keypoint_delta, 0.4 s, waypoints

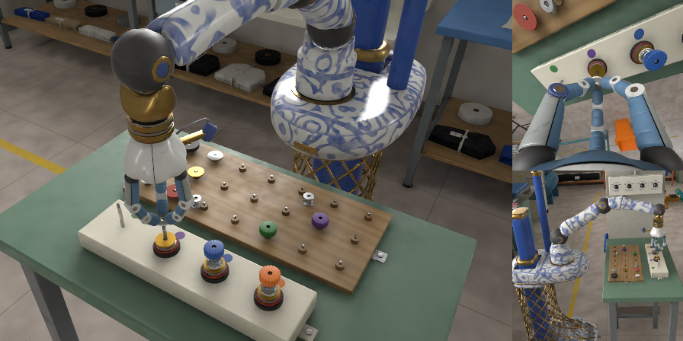R -132 502 533, -1 100 1, 14 1 -99, 11, tips 0 -13 147, 12 7 147, -12 6 147. Base. Camera 1498, 1 62 79, 100 -2 0

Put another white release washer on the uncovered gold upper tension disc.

R499503500502501489499501510t500515492i481489487m520489487 B500500500
